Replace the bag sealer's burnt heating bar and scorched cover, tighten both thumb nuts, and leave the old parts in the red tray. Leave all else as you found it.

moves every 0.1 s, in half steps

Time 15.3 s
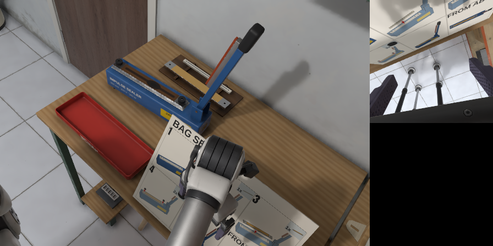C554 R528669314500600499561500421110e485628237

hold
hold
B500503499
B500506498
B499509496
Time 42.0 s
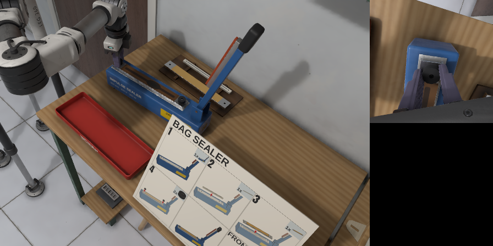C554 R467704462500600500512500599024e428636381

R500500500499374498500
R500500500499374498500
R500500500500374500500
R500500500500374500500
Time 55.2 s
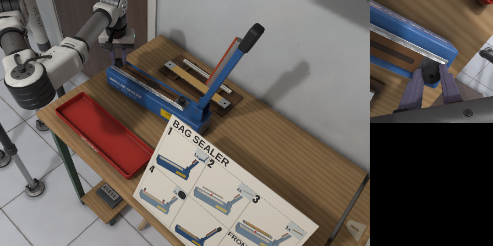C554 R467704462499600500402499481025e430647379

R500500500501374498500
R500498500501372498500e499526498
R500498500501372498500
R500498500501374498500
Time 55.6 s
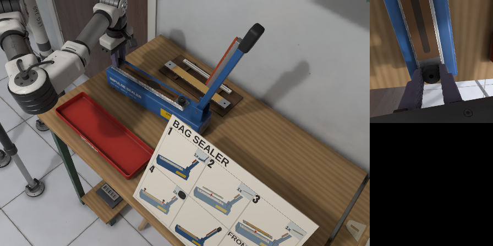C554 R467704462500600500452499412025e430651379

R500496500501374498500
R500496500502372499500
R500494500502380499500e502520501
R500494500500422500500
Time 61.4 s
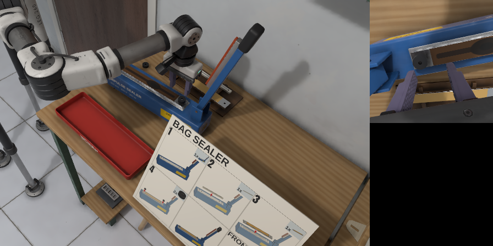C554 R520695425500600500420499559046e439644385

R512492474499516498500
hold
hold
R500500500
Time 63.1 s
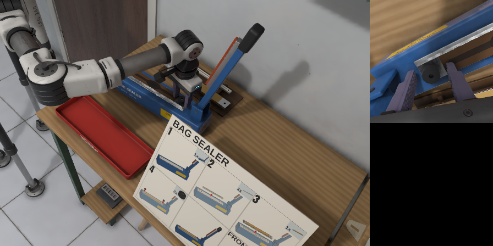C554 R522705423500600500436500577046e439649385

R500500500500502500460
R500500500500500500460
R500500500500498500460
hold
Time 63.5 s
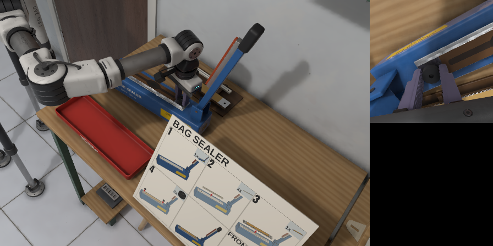C554 R522705423500600500437500577024e439649385

hold
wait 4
R500500500500486500500
R500500500500470500500
R500500500500450500500
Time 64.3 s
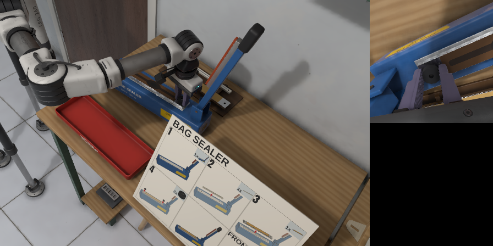C554 R522705423500600500430500572024e439649385

R500500500500434500500
R500500500500414500500
R500500500498398501500
R500500500498390501500
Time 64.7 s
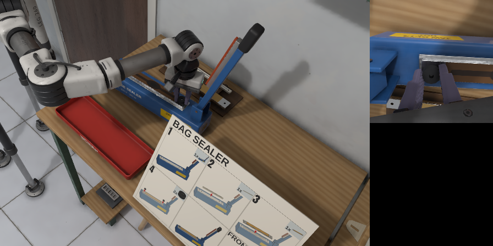C554 R522705423500600500403500524024e439650385

R500500500498388501500
R500500500500388500500
R500500500498388501500
R500500500498390501500
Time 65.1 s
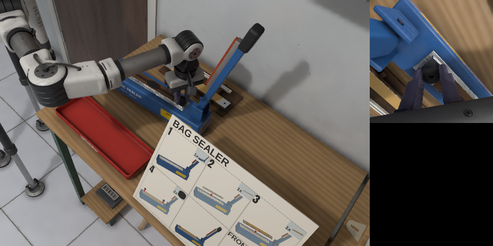C554 R522705423500600500414500449024e439650385

R500500500498390501500
R500500500498388501500
R500500500498388501500e500508500
R500500500498388501500
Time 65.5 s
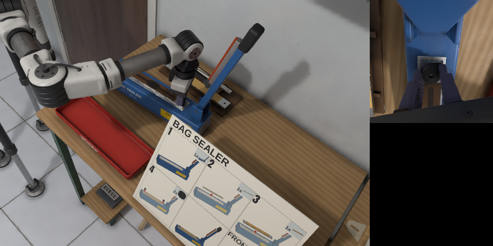C554 R522705423500600500474500403024e439651385

R500500500498396501510
R500500500498432501500
R500500500500472500500
hold
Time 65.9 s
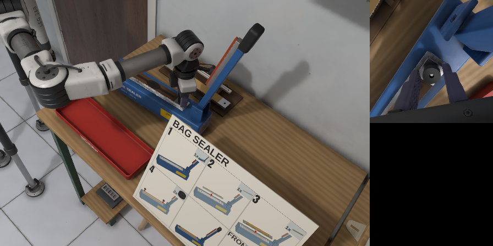C554 R522705423500600500523500403034e440652385

R500500500499508498500
R500500500498548501500
R500500500500594500500
R502500499500620500500
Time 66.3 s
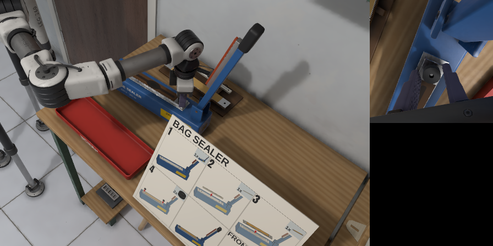C554 R522705423500600500492500400034e440651385

R500500500502626499500e498502499
R500500500502626499500
R500500500502626499500
R500498500500626500500
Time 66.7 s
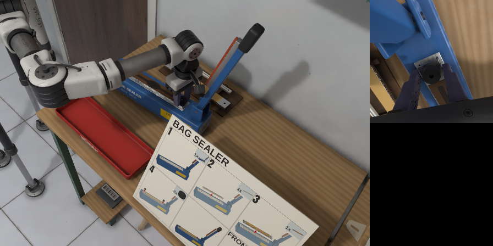C554 R522705423500600500419500442034e439651385

R500500500500626500500
R500500500502626499500
R500500500502626499500e498502499
R500500500502624499500
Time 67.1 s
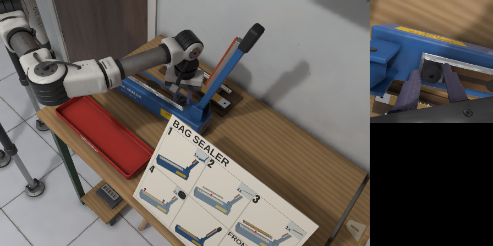C554 R522705423500600500403500525034e439649385

R500500500502616499466
R500500500500578500500
hold
R500500500500506500500
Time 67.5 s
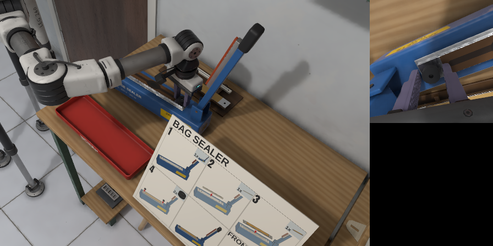C554 R522705423500600500431500572034e439649385

hold
hold
R500500500500492500500
R500500500500452500500
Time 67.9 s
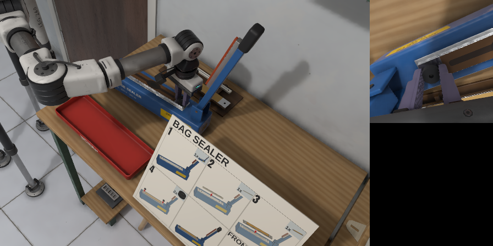C554 R522705423500600500430501572024e439649385

R500500500500406500500
R500500500500380500500
R500500500498374501500
R500500500498374501500
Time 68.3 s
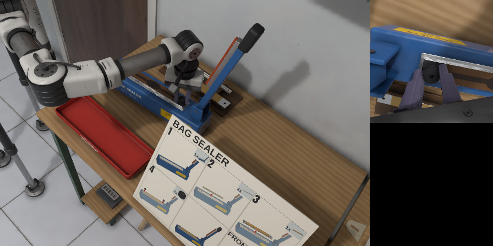C554 R522705423500600500400500507024e439650385

R500500500498374501500
R500500500500374500500
R500500500500374500500
R500500500498374501500
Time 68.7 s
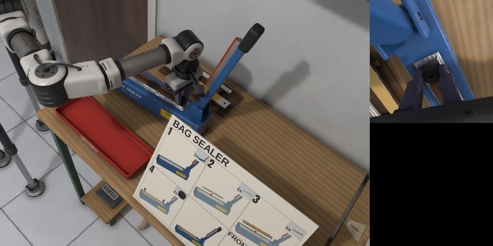C554 R522705423500600500431500428023e439651385

R500500500498374501500
R500500500500374500500
R500500500500382500511
R500500500500422500500
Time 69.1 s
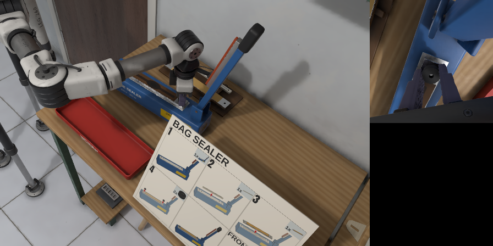C554 R522705423500600500509500400023e439651385

hold
hold
hold
hold
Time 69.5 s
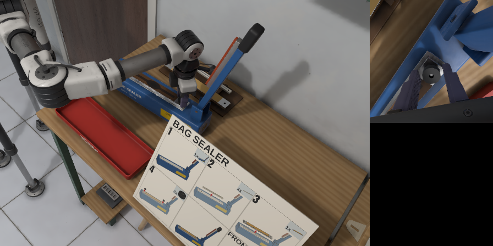C554 R522705423500600500523500403034e440651385

R500500500500508500500
R500500500500548500500
R500500500500592500500e498502499
R500500500500620500500
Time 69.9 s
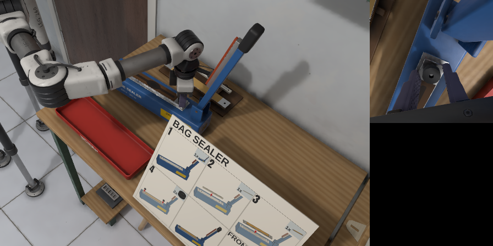C554 R522705423500600500492500400034e440651385

R500500500500626500500
R500500500500626500500
R500500500502626499500
R500500500502626499500e498502499
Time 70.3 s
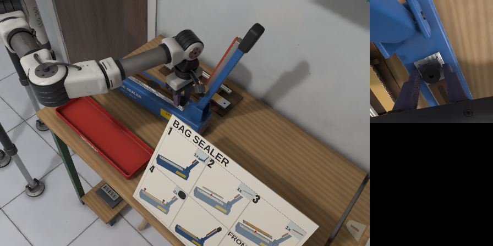C554 R522705423500600500419500442034e439650385

R500500500502626499500
R500500500500626500500
R500500500500626500500
R500500500502626499500
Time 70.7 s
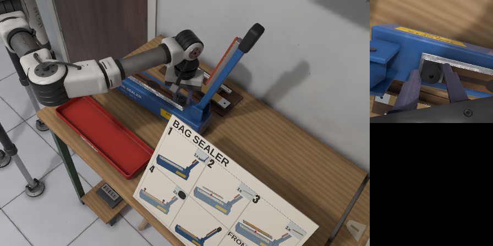C554 R522705423500600500403500525034e439649385

R500500500502618499466
R500500500500576500500
R500500500500532500500e504504501
hold
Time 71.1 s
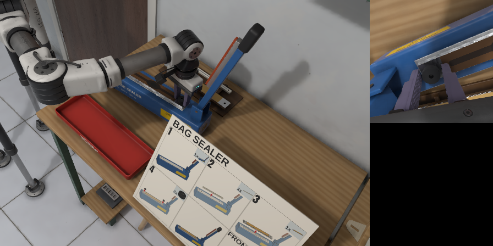C554 R522705423500600500431500573025e439649385

R500500500
hold
R500500500500492500500
R500500500500452500500
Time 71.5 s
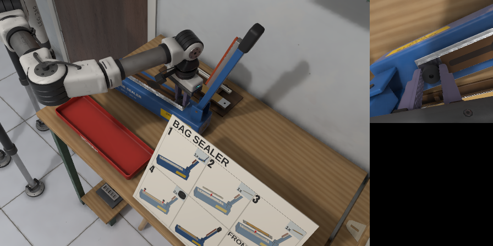C554 R522705423500600500430500572025e439649385

R500500500500406500500
R500500500500380500500
R500500500498374501500
R500500500498374501500
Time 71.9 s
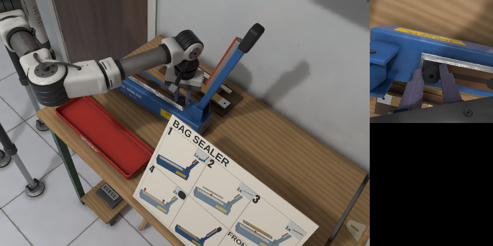C554 R522705423500600500400500507025e439650385

R500500500498374501500
R500500500500374500500
R500500500500374500500
R500500500498374499500e498510499
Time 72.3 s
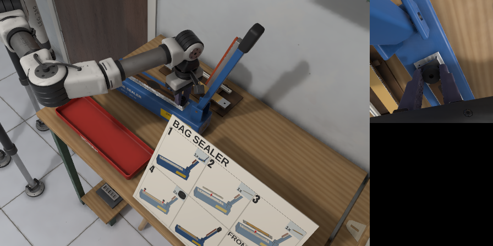C554 R522705423500600500431500428025e440650385

R500500500498374499500
R500500500498374501500
R500500500498382501510
R500500500498422501500
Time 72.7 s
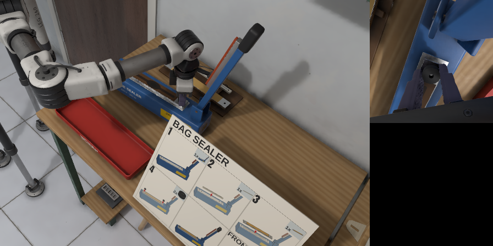C554 R522705423500600500509500400025e439652385

hold
hold
R500500500500500500500
hold
hold
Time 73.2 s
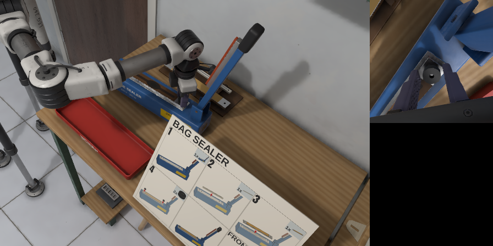C554 R522705423500600500523500403035e440652385

R500500500500548500500
R500500500500598500500
R500500500500624500500
R500500500500626500500
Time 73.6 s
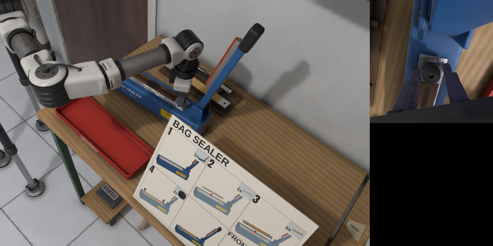C554 R522705423500600500471500404035e440651385

R500500500502626499500e498502499
R500500500502626499500
R500500500502626499500
R500500500500626500500
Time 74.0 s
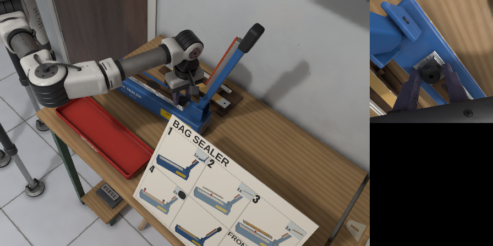C554 R522705423500600500408500461035e439650385

R500500500500626500500
R500500500502626499500e502502499
R500500500502626499500
R500500500502618499465
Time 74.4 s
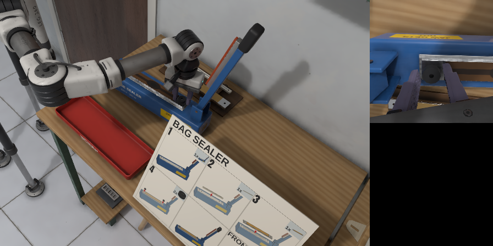C554 R522705423500600500411500546035e439650385

R500502500500576500500
R500498500500532500500
hold
hold
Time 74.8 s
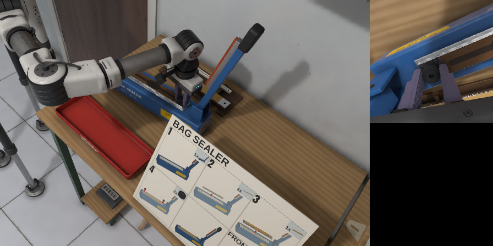C554 R522705423500600500432500573025e439649385

R500500500
R500500500500492500500
R500500500500452500500
R500500500500406500500
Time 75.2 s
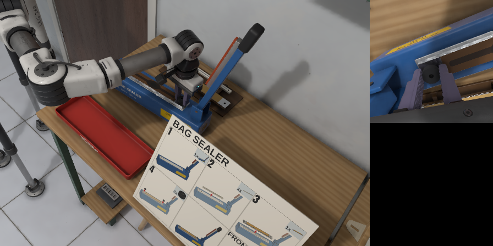C554 R522705423500600500423500564024e439649385

R500500500498380501500
R500500500498374501500
R500500500498374501500
R500500500500374500500
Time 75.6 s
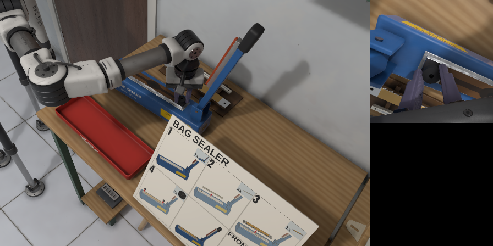C554 R522705423500600500401500485024e440650385

R500500500500374500500
R500500500499374498500e498510499
R500500500498374499500
R500500500498374499500
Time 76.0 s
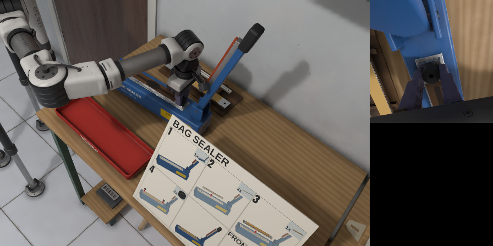C554 R522705423500600500448500415024e439651385

R500500500498374501500
R500500500498382501510
R500500500498422501500
hold
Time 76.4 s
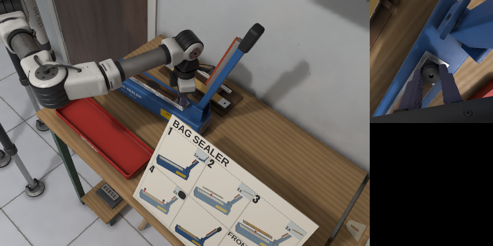C554 R522705423500600500521500402024e440651385

hold
R500500500500508500500
R500500500500550500500
R502500499500596500500
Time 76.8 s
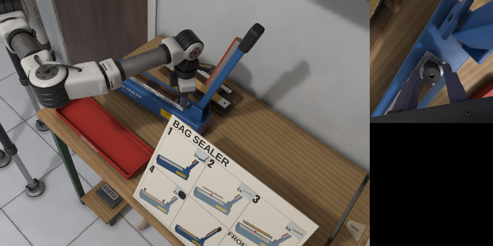C554 R522705423500600500511500401034e440651385

R500500500500624500500e498500499
R500500500502628499500
R500500500502630499500
R500500500500630500500
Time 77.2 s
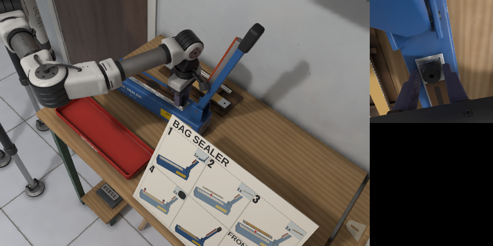C554 R522705423500600500440500420034e440651385

R500500500500630500500
R500500500502628499500
R500500500502628499500e498500499
R500500500502630499500
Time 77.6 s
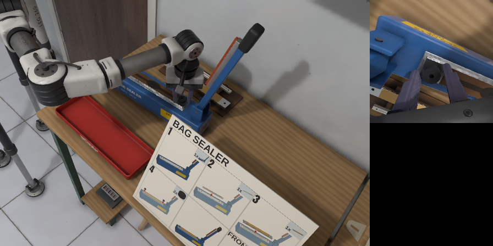C554 R522705423500600500400500508034e439650385

R500500500500630500500
R500500500500630500500
R500500500502630499500
R500500500502620499466e498500499
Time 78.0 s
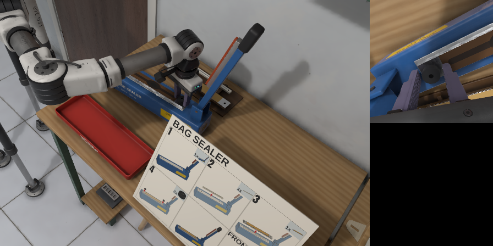C554 R522705423500600500436500577034e439648385

R500500500500580500500
hold
R500500500500506500500
hold
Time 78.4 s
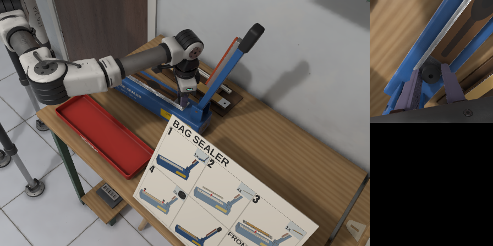C554 R522705423500600500477500597025e439648385

hold
R500500500500492500500
R500500500500450500500
R500500500500404500500
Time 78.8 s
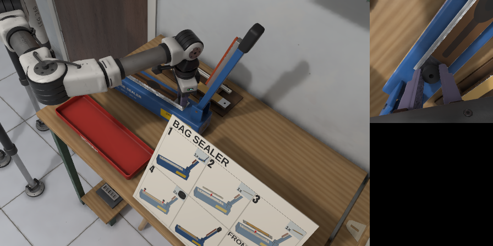C554 R522705423500600500465500594024e439649385

R500500500498376501500
R500500500498372501500
R500500500498370501500
R500500500500370500500
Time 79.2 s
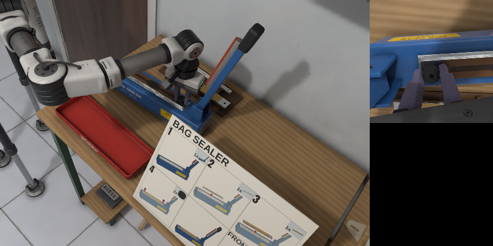C554 R522705423500600500406500534024e440649385

R500500500498370501500
R500500500498370499500
R500500500499370498500
R500500500500372500500
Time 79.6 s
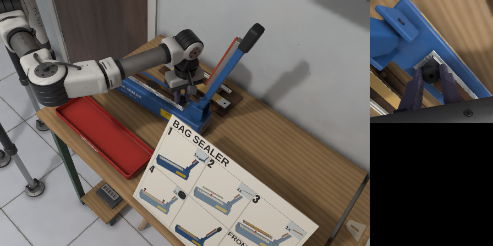C554 R522705423500600500415500447024e439650385

R500500500500372500500
R500500500500370500500e500508500
R500500500498370501500
R500500500498378499510
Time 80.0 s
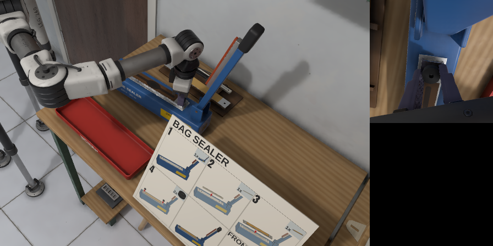C554 R522705423500600500488500401024e440651385

R500500500499420498500
R500500500500466500500
R500500500498494501500
R500500500498508501500
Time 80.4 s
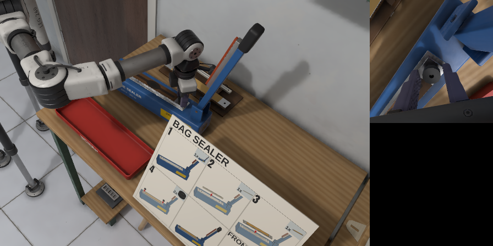C554 R522705423500600500524500403034e440651385

R500500500500550500500
R500500500500596500500
R502500499500624500500e498502499
R500500500502630499500
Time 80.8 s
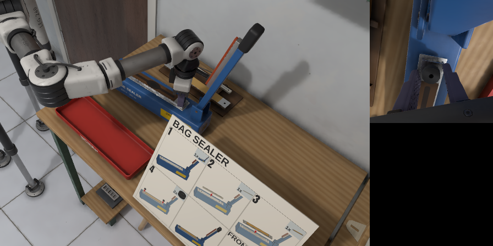C554 R522705423500600500481499402034e440651385

R500500500502630499500
R500500500500630500500
R500500500500630500500
R500500500502630499500
